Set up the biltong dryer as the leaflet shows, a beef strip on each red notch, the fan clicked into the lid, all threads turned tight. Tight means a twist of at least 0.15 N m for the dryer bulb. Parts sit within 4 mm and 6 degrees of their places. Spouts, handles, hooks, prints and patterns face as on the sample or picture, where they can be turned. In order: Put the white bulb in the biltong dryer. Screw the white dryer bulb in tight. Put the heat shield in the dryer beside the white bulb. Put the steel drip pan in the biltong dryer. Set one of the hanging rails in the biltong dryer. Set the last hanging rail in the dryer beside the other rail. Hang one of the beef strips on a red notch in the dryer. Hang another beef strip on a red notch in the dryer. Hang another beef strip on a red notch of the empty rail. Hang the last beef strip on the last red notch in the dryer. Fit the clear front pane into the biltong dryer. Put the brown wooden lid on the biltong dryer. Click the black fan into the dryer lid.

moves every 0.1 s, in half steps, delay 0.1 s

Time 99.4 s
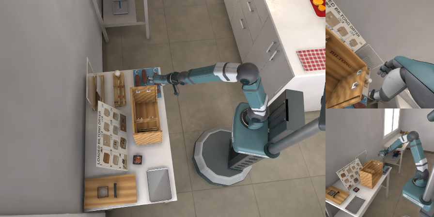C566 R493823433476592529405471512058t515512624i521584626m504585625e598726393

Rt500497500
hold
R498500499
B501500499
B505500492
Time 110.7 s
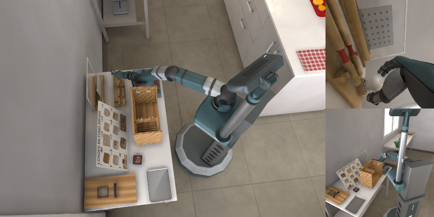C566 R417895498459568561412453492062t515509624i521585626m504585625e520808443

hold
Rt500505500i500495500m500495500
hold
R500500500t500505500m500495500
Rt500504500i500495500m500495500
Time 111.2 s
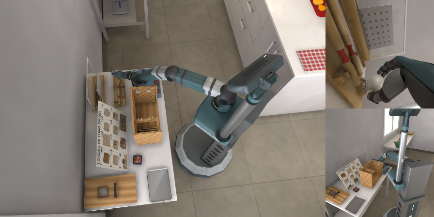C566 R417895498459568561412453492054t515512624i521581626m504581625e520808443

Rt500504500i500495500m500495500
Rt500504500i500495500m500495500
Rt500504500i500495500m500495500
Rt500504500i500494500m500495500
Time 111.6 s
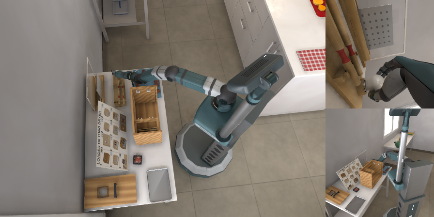C566 R417895498458568561412453492044t516517624i521576626m504576625e520808443

Rt500504500i500494500m500495500
Rt499500500i500494500m500495500
Rt500502500i500498500m500501500
Rt500507499i500496499m500500499
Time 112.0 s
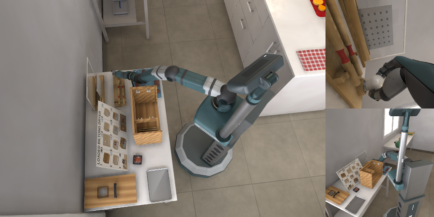C566 R417895498458568561412453492039t515517625i521571626m504571625e520808443

Rt501513498i500494498m500499499
Rt501513498i500493498m500497499
Rt501513498i500491498m500495499
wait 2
R500488500
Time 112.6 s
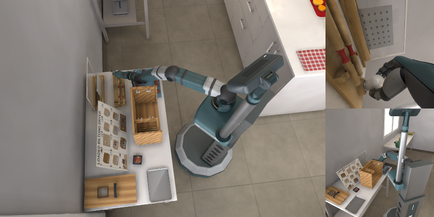C566 R417895498459568561412453492037t515520624i521571625m504572625e520808443

R500476500
R500462500
R502454501
R502458501
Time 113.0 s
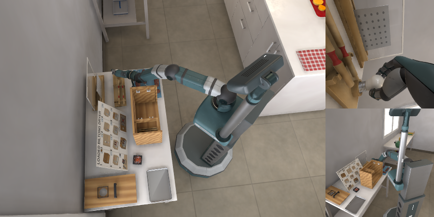C566 R417889498458568561412453492037t515519625i522571625m504571625e520800444

R500470500
R500486500
hold
hold
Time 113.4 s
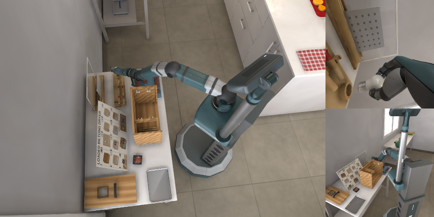C566 R417884498458568561412453492037t515519625i522571625m504571625e520796443

R509484497
R520466492
R533442483
R543424478
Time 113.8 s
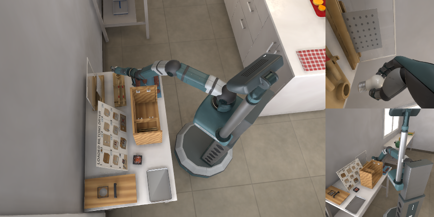C566 R420879496458568561412453492037t515519625i522571625m504571625e521787443

R551408474t502513497
R556402473
R558400471
R559402469
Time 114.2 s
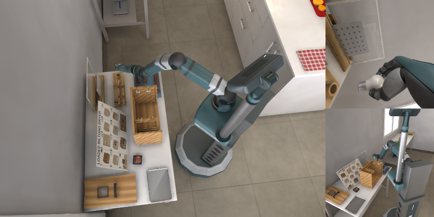C566 R429862491458568561412453492036t516520624i522571625m504571625e525768441

R559404462
R559408455500498500500
R556414444501496498500
R554422433499494497500
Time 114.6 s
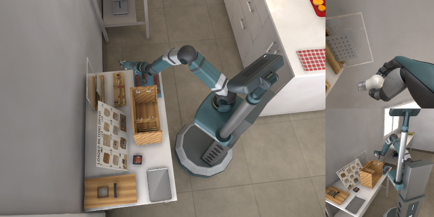C566 R443840481457567560412453491036t516519624i522571625m504571625e540742432

R550432420498492499500
R548444409500488500500
R543456399500486500500
R536470392498484499500
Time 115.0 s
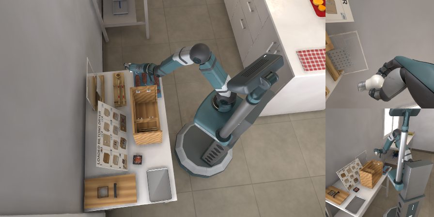C566 R452827466454568557413453485036t516520624i522571625m504571625e550731424

R530482388498482499500
R525490385500480500500
R522496383499478502500
R520500382498478499500
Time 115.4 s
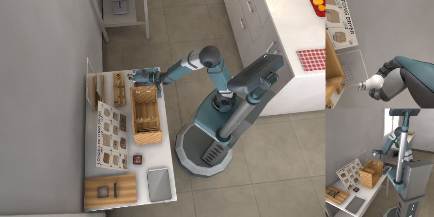C566 R460823440446568550416453472036t516520624i522571625m504571625e560724413

R522500380498476499500
R522502380498476499500
R522502380498474499500
R522500380498474499500
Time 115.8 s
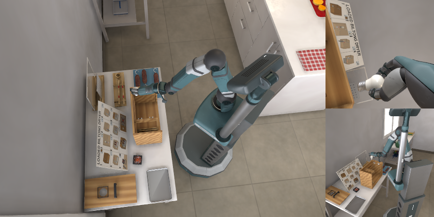C566 R464823419439568541421453461036t516520624i522571625m504571625e563722408

R523500378497474501500
R522500380497474501500
R518500392500476500500
R516500407500478500500
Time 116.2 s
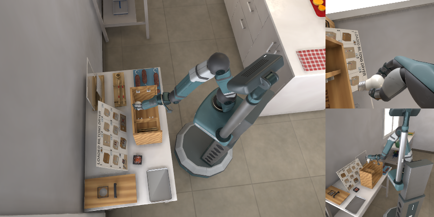C566 R468823394433568528430452447036t516520624i522571625m504571625e566721402

R513500429498484499500
R508500455498490499500
R504500476
hold
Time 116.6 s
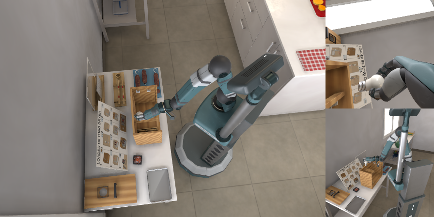C566 R471823380430569520436453439036t516520624i522571625m504571625e567721399

hold
hold
hold
hold
B500500497
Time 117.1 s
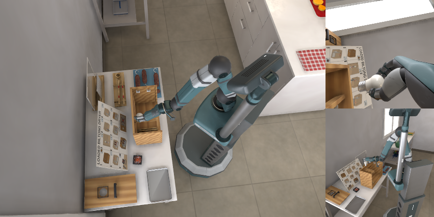C566 R471823378430569519437453439036t516520624i522571625m504571625e567721398

B500500488
B500500475
R501500503 B500500461
B500500449
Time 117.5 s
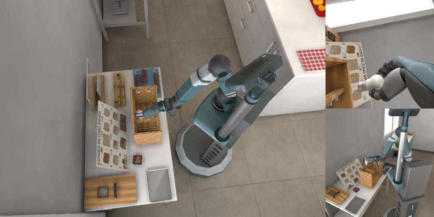C566 R470823388432569524433453443036t516520624i522571625m504571625e567721401

B500500439
R499500502 B499500431
B499500426
B499500423
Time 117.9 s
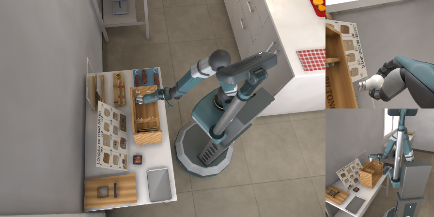C566 R471823415438569537423453458036t516520624i522571625m504571625e569721409

B499500424
B499500427
B499500432
B499500438
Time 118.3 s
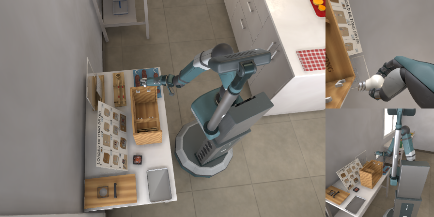C566 R479823444447569550415453476036t516520624i522571625m504571625e573721417

B499500448
Rt500513498i499491498m501497500 B499500459
R501498498 B499499472
B499499486
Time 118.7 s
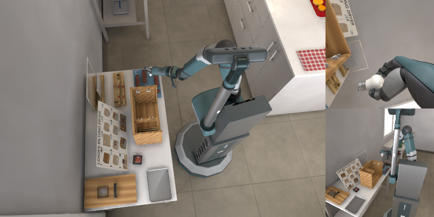C566 R485823460454569556413453486037t516519624i521571625m504571625e575721421

R499500497 B501499496
B508499500
B518499500
B527500503
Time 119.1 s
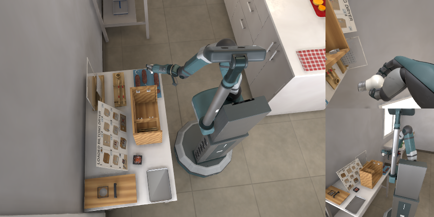C566 R487823464455569557413453488037t515519624i521571625m505571625e576721423

B535500507
B543500506
B551501505
B557501505
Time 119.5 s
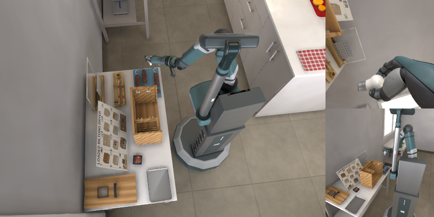C566 R483823485456569558413453490037t515519624i521571625m505571625e571721443

R499500502500500500500 B562501502
R500500500 B566501499
B569502499
B571502497
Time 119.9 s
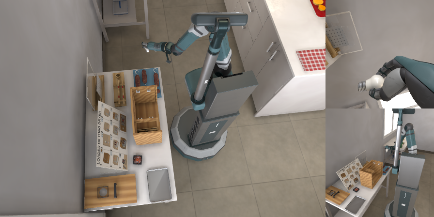C566 R477823513456569558412453490037t515519624i521571625m505571625e565721471

B570502495
B570501493
B568501492
B565501492
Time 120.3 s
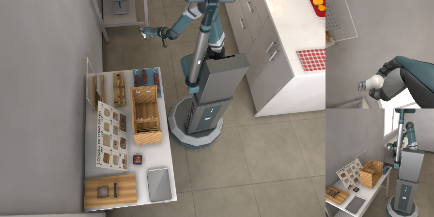C566 R472823540457569559412453491037t515519624i521571625m505571625e560721493

B560501493
B555501492
B549501492
B542501493
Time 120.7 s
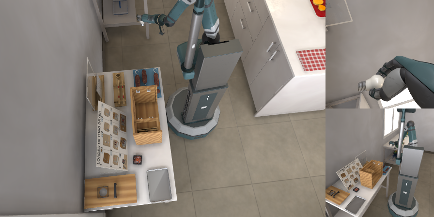C566 R467823570458569559412453493037t515519624i521571625m505571625e554721524

Rt502513498m500496498 B533501494
B525501495
B516501496
hold
